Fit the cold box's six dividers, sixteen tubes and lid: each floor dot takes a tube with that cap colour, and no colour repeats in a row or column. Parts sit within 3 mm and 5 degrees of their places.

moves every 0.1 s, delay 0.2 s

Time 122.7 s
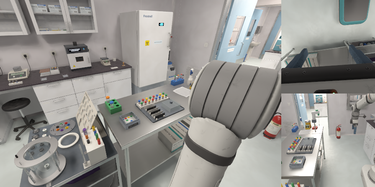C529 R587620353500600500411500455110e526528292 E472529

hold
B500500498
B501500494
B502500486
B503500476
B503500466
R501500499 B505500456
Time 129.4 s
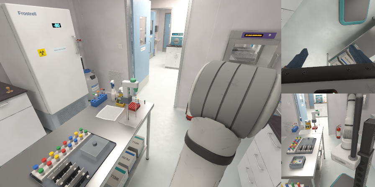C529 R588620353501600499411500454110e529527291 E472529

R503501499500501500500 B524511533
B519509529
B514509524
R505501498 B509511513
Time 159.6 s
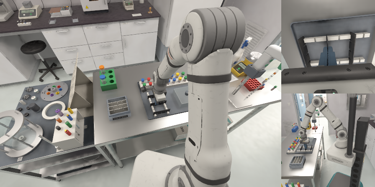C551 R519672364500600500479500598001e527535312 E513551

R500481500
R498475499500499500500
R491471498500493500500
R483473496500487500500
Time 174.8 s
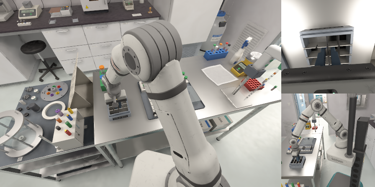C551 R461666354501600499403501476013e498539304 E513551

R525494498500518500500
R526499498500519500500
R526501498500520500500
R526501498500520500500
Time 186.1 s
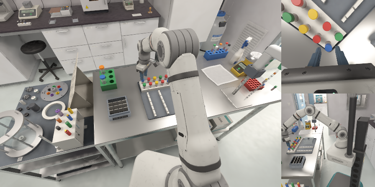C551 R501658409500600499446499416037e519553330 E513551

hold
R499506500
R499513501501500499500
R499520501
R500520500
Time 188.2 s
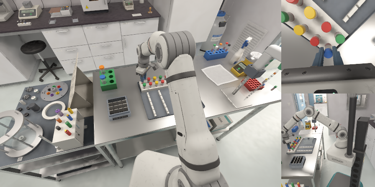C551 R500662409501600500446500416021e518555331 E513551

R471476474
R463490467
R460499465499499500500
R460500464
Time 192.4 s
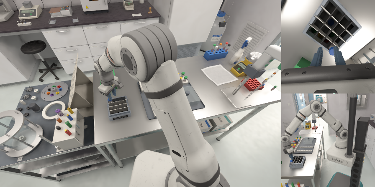C551 R457655369501600500449500414028e499541308 E513551

R550502526500501500500
R550502526
R549502525
R549502525
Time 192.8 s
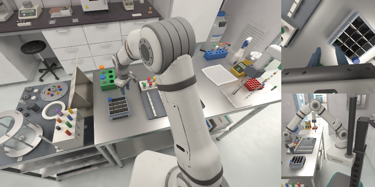C551 R474656378500600500448500415037e506540311 E513551

R549502526
R550502526500501500500
R550502526
R549502526
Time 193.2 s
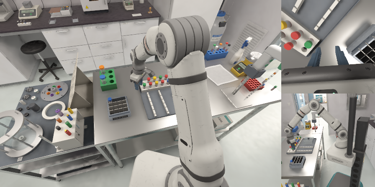C551 R497657389500600499448499415037e518542318 E513551

R549502525
R544502522500501499500
R536501518
R524500513
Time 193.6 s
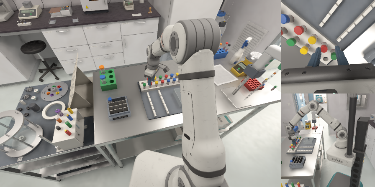C551 R517658399500600499447499415037e527545324 E513551

R513500508
R506500503
hold
hold
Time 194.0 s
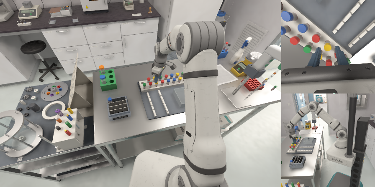C551 R524658403500600499446499416037e530547326 E513551

hold
R499506500501500500500
R499512500
R500518500
R500519500
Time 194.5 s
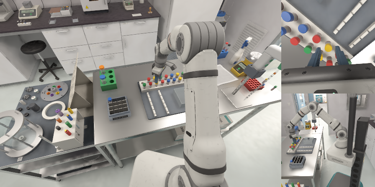C551 R524659403500600500446500416037e530547326 E513551

R500515499
R500509499500501500480
R500504500
R500502500
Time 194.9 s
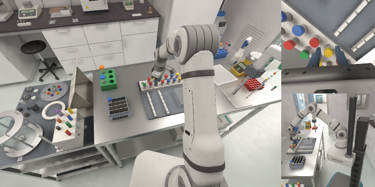C551 R524666403500600500446500416037e530550329 E513551

hold
hold
hold
R500500500500500500495
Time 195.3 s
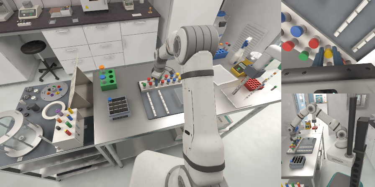C551 R524667403500600500446500416021e530551329 E513551

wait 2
R500494500
R500487500
R500477500
R498471498
R490465493500499500500
R479464486
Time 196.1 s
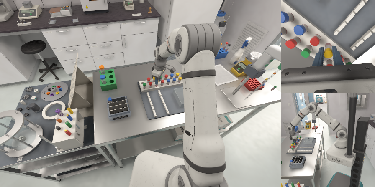C551 R524661403500600500446500416021e530547326 E513551

R465473478
R455486472
R451495469
R451497469
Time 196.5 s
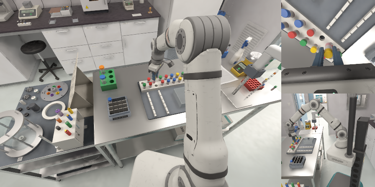C551 R514648396501600500446501416021e525539317 E513551

R451497469500499501500
R450497469
R451497469499499500500
R451497469499499500500
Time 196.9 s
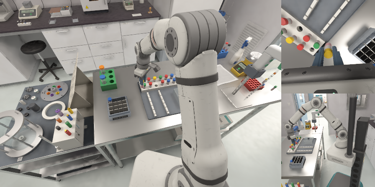C551 R493647384500600501447501415021e516535309 E513551

R451497469
R451497469
R451497469
R452497470500499501500
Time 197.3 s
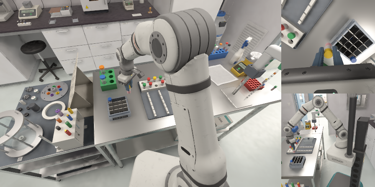C551 R473646372501600500448500415021e508534303 E513551

R459497474
R469497480
R481498488499500500500
R489499494
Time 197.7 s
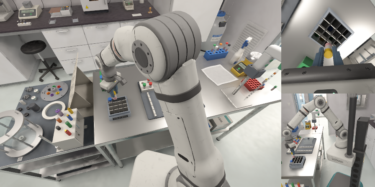C551 R455645361500600500449501414021e501534299 E513551

hold
R499500499
hold
hold
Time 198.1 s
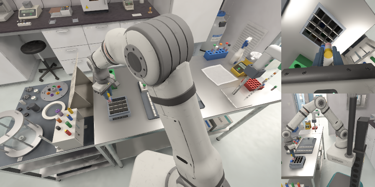C551 R450644358501600500449500414021e500535298 E513551

R500509500
R500517500
R500523500
R500524500501500500500
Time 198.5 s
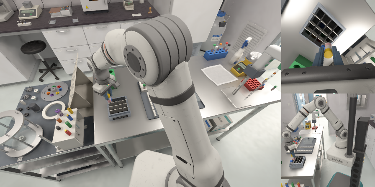C551 R450648358501600500449500414021e499536300 E513551

R501525500
R500525500
R500521500
R500516500
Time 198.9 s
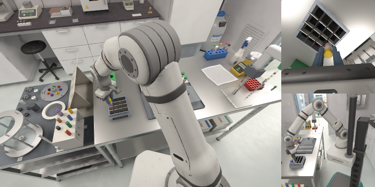C551 R450658358501600500449501414021e496539303 E513551

R500509500
R500505500
R500502500
hold
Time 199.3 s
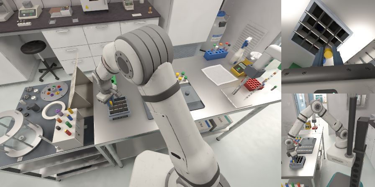C551 R450663358501600500449501414021e494541305 E513551

hold
R500501500500500500510
R500501500500500500507
hold
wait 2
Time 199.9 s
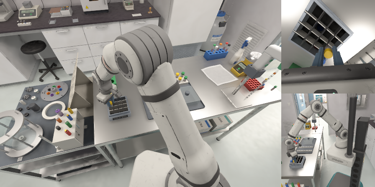C551 R450663358501600501449501414028e494541305 E513551

hold
R500494500
R500485500
R508479505
R521481516
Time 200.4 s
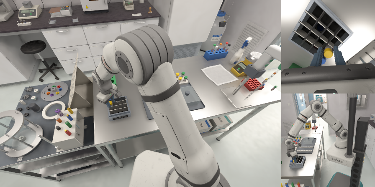C551 R450662358501600500449501414028e494541304 E513551

R534488527499500500509
R542496533
R545501536500501500500
R546503536
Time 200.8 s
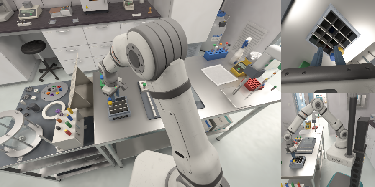C551 R462655367500600500449500414032e502538306 E513551

R547503536
R546503536500501500500
R546502537
R546503536
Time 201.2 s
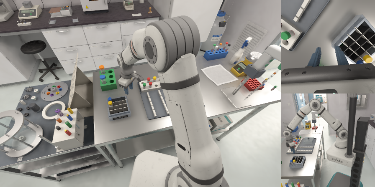C551 R482656382500600500448500415037e511541314 E513551

R542502533500501499500
R535502527
R524501519
R514501511
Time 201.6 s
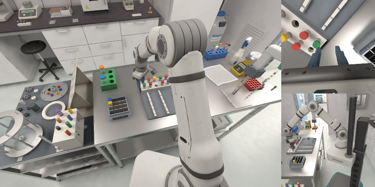C551 R497657394500600499446499416037e517544320 E513551

R506500505
hold
hold
hold
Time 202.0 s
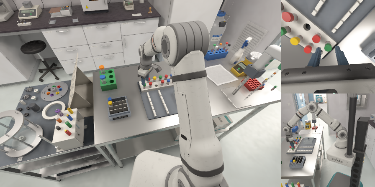C551 R503658398500600499446500416037e520546323 E513551

hold
R500506500
R500513500501500500500
R500519500
R500519500
R500515500
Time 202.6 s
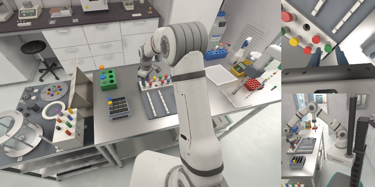C551 R503660398500600500446500416037e520547324 E513551

R500508500500501501480
R500504499
R500502499500500500500
R500501500
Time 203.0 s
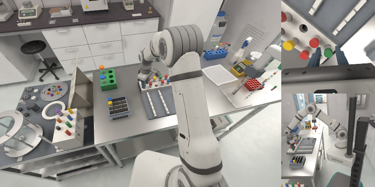C551 R503666398500600500446500416035e519550327 E513551

R500500500
hold
R500500500500500500495
R500500500
hold
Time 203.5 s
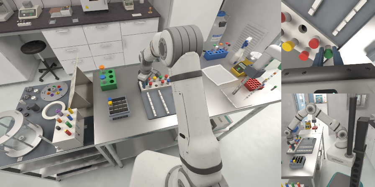C551 R503667398500600500446500416021e519550327 E513551

hold
R500494500
R500487500
R500478500
R499471498
R492465492
